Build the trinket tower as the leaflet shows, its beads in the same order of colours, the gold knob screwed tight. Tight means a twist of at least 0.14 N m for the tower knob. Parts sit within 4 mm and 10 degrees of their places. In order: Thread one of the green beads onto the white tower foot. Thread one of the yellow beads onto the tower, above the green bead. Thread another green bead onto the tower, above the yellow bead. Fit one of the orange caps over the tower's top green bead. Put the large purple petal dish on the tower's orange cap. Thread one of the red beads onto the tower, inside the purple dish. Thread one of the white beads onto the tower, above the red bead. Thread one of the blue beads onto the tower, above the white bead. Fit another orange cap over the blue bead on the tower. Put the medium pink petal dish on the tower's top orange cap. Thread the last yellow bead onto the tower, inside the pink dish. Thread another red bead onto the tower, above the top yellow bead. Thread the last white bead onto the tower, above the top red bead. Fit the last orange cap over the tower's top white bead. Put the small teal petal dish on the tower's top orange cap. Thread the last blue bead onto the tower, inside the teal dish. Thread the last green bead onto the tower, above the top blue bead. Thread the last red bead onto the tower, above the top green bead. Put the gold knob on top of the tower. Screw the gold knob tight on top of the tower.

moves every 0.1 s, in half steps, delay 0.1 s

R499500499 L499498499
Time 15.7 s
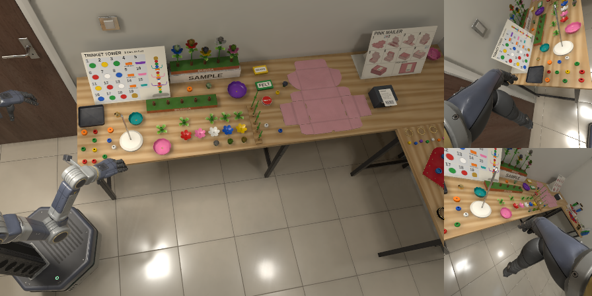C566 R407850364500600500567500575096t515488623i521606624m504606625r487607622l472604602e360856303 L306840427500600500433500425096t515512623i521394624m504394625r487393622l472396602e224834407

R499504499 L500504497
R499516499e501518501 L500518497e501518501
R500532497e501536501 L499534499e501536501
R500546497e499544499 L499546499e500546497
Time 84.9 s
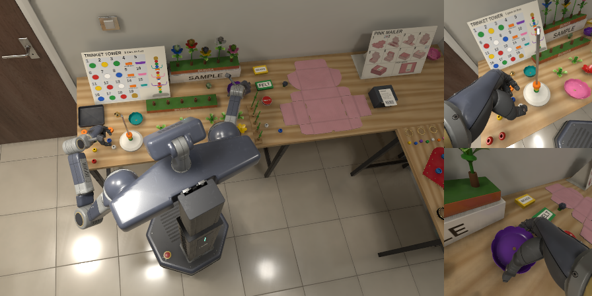C566 R551916526475593528575500566096t515481619i522606624m504603625r488601622l472601604e532876416 L390880418542591507516500401025t515481624i515426625m506456574r490460566l479461559e389865320

R500500497500498500500t500510504i499493502m500496501r500495500 L458534525500470500500
R500486497 L453538529500466500500
R497462497r499500500 L451538529501464501500
R488440492500496500500 L452538528501464501500e509508510
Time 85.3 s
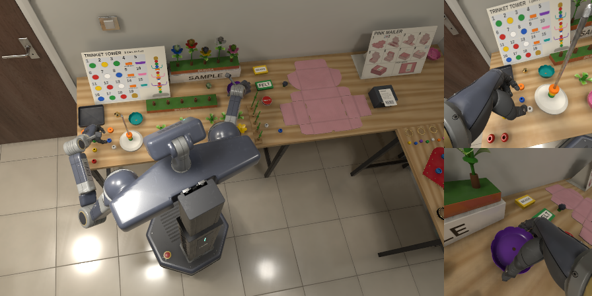C566 R551913526474593528574500567096t516481620i521605624m504603625r487597622l473597606e532876416 L380888425539590517539500408025t515481624i515426625m506456574r490460566l479461559e392868322

R470432479500488500500t499511503 L452538528501464501500
R448436467500480500500r501499500 L452540528500464500500
R430446456500474500500 L452540528500466500500
R420454451500472500500 L456536526501466501500
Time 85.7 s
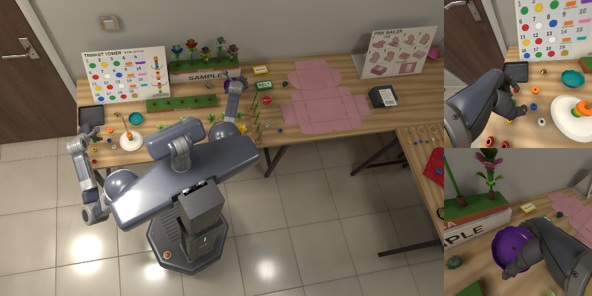C566 R540899519471593525565500576096t516483621i521607624m504604625r487598622l473597606e531877412 L369897431534590526562499422025t515481624i515426625m506456574r490460566l479461559e394869325

R419458450500470500500e496510469 L461532525501468501500
R419458450500470500500e498508474 L465528521501474501500
R419458450500470500500 L470524517499478501500
R417458448499470501500t497509502 L477518513500482500500
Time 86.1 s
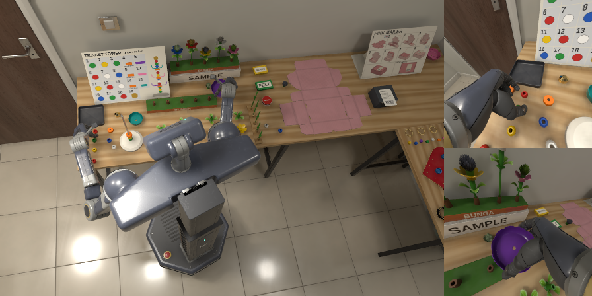C566 R520889507467593517544499590096t516483620i521607624m504604625r487598622l473597606e530879405 L360904437527591533578499437025t515481624i515426625m506456574r490460566l479461559e394870330

R417458448499470501500 L483514511501486501500
R417458448499470501500 L488512508501488501500
R419458450500470500500 L490506507500490500500
R419458450500472500500t501510503m501495500r500499500 L493504504500494500500
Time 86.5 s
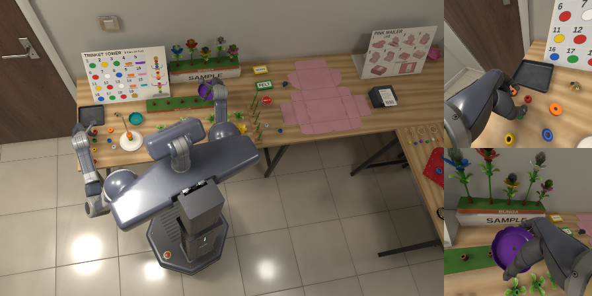C566 R504881497464593510526500597096t514482619i521606624m504604625r488598622l473597606e528880403 L357907439524590535582500443025t515481624i515426625m506456574r490460566l479461559e394870333

R419458450500472500500 L496502501
R419456450499470501500 L500502500500498500500
R419456450499470501500
R419458450500470500500
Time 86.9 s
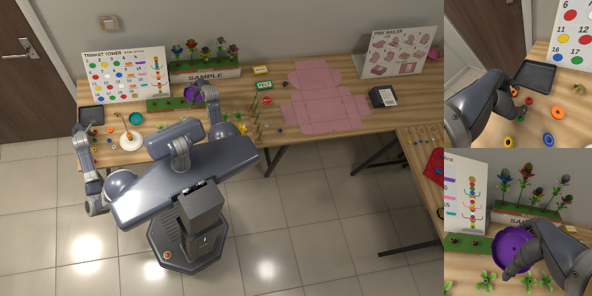C566 R486872485463593502505500600096t516482619i521606624m504603625r487598622l473597606e527879407 L356907440524590535583500445025t515481624i515426625m506456574r490460566l479461559e394870333

R420458451500470500500
R419458450499470501500t499510504i500494502r500498500e494486541
R419458450500472503500
R419458450500472500500
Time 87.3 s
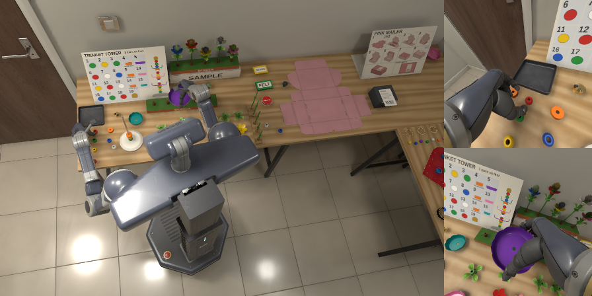C566 R468863474463593494483500599096t516481620i522606624m504603625r487597621l473597606e524876414 L356907440524591535583500445025t515481624i515426625m506456574r490460566l479461559e394870333

R417456448500470500500t500509503m500497500
R417456451499470501500
R419458450499470501500
R419458450500472500500t499509503
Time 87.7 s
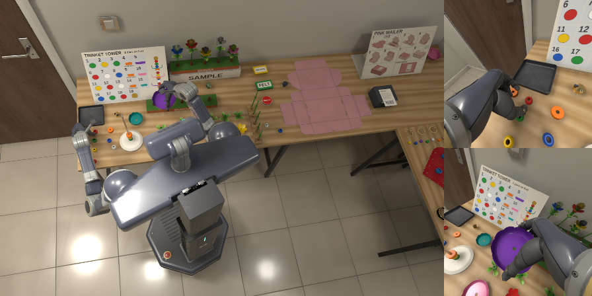C566 R448853462466593484459500591096t516482620i522606624m504603625r487597621l473597606e517871425 L356907440524591535583500445025t515481624i515426625m506456574r490460566l479461559e394870333

R419458450501472501500
R419456450500472503500
R419458450499470501500e449458536
R428462454500474500500e453458532
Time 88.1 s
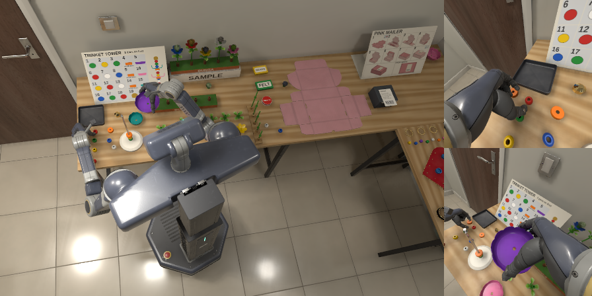C566 R432845452470593478442500581096t516482620i522606624m504603625r487597621l473597606e506862434 L356907440524591535583500445025t515481624i515426625m506456574r490460566l479461559e394870333

R445470464501480501500
R466480477500488503500
Rt498509503i499493502m501495501
R501496499t498510502
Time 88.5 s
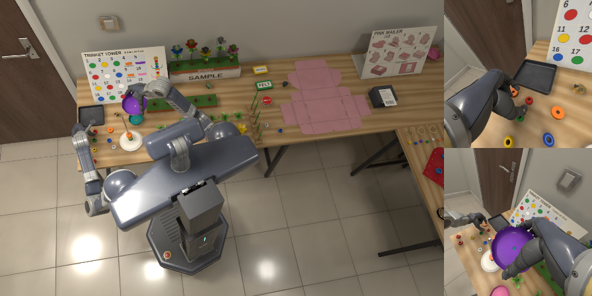C566 R423841447472593475434500575096t516483621i522607624m504604625r487598621l473597606e500857436 L356907440524590535583500445025t515481624i515426625m506456574r490460566l479461559e394870333

R506498500500500500500r500497501
Ri499492502
Rt498508502
R501500499
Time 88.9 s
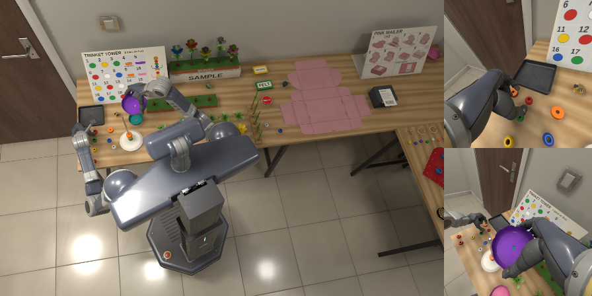C566 R423841447472593475434500575096t516484621i521607623m504605625r487598622l473597606e500857436 L356907440524590535583500445025t515481624i515426625m506456574r490460566l479461559e394870333

Rt497508502r501498500
R503500500
R503500500
hold
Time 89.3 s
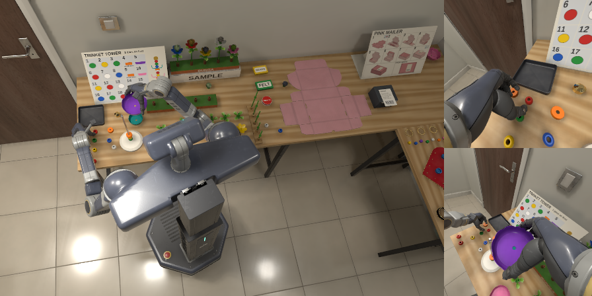C566 R423841447472593475434500575096t515484621i521607623m505605625r487598622l473597606e500857436 L356907440524591535583500445025t515481624i515426625m506456574r490460566l479461559e394870333

hold
Rt500509502
hold
hold
hold
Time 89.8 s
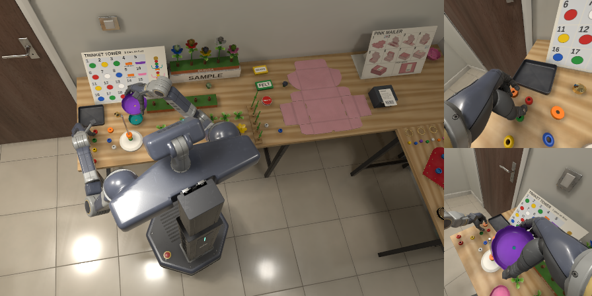C566 R423841447472593475434500575096t516484621i521607623m505605625r487598622l473597606e500857436 L356907440524591535583500445025t515481624i515426625m506456574r490460566l479461559e394870333

hold
R491498490
R478498479t498507502m500493501
R465498467
R455498460
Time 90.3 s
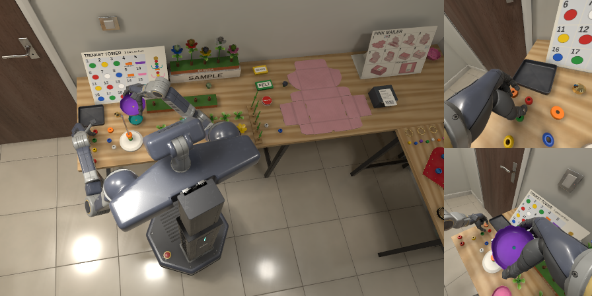C566 R420841444472593475434500575096t516483621i521607623m504605625r487598622l473597606e497856436 L356907440524591535583500445025t515481624i515426625m506456574r490460566l479461559e394870333

R455502460
R462504464
R474504475
R486506485
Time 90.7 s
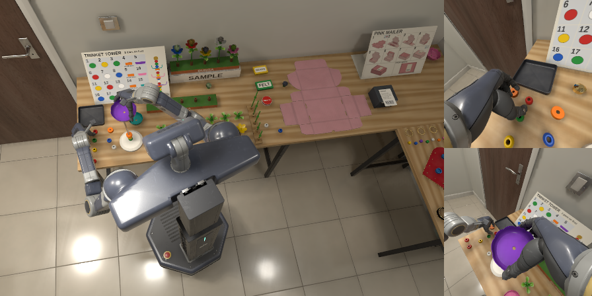C566 R410842436472593475434500575096t515483621i521606624m504604625r487598622l473597606e491855433 L356907440524590535583500445025t515481624i515426625m506456574r490460566l479461559e394870333

R496506493
R500506497
R503506500
R504508499
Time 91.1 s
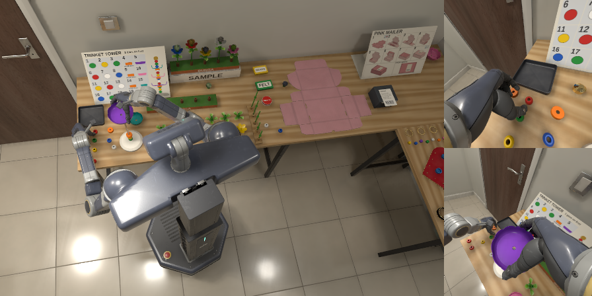C566 R409843435472593475434500575096t515483621i521606624m504604625r487598622l473597606e491856433 L356907440524590535583500445025t515481624i515426625m506456574r490460566l479461559e394870333

R504508499
R504510499
R503510500
R501508499
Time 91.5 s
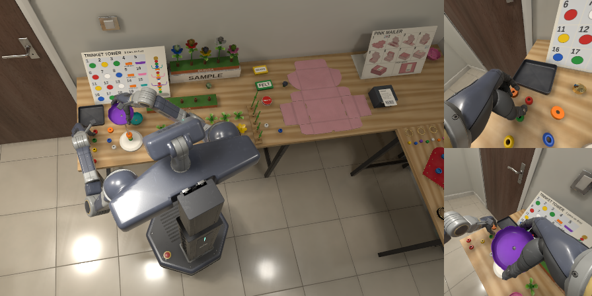C566 R409845435472593475434500575096t515483621i521606624m504604625r487598622l473597606e492857432 L356907440524590535583500445025t515481624i515426625m506456574r490460566l479461559e394870333

R501504499
hold
R504500499
hold
